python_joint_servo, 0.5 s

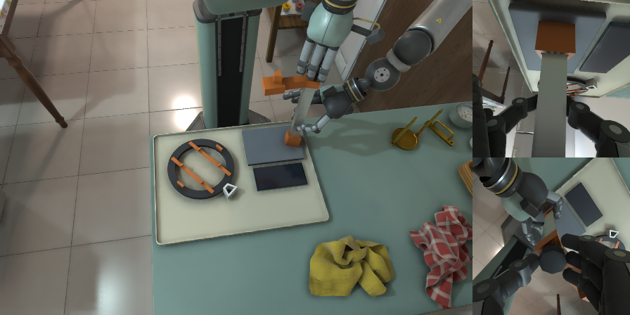R joints 150 0 -120 110 -39 46 -112, 401 55 326, 0 1 -100, 74 -68 -1, 29, tips 0 -23 145, 23 20 146, 0 24 147, -23 20 146. L joints 87 57 -109 122 -33 15 -33, 402 60 122, -10 -73 -68, 99 -13 -1, 16, tips 0 18 144, 23 -87 142, 0 -16 146, -23 -78 145. Torso joints 735. Base. Camera 827 -273 806, -46 17 -87, 28 96 4
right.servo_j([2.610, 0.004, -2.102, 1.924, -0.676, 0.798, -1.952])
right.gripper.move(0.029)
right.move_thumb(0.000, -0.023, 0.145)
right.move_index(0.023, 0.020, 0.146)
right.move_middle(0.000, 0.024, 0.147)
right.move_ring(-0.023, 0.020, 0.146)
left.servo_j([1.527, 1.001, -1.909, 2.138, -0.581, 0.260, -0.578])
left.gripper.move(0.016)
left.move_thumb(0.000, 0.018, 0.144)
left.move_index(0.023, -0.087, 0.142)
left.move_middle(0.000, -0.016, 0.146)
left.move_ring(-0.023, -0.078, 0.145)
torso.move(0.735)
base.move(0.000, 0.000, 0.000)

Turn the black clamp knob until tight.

right.servo_j([2.488, 0.054, -1.971, 1.901, -0.898, 0.754, -0.963])
right.gripper.move(0.013)
right.move_thumb(0.000, -0.005, 0.139)
right.move_index(0.023, 0.012, 0.144)
right.move_middle(0.000, 0.010, 0.143)
right.move_ring(-0.023, 0.012, 0.144)
left.servo_j([1.528, 1.002, -1.909, 2.140, -0.583, 0.260, -0.576])
left.gripper.move(0.001)
left.move_thumb(0.000, 0.007, 0.140)
left.move_index(0.023, -0.089, 0.140)
left.move_middle(0.000, 0.002, 0.138)
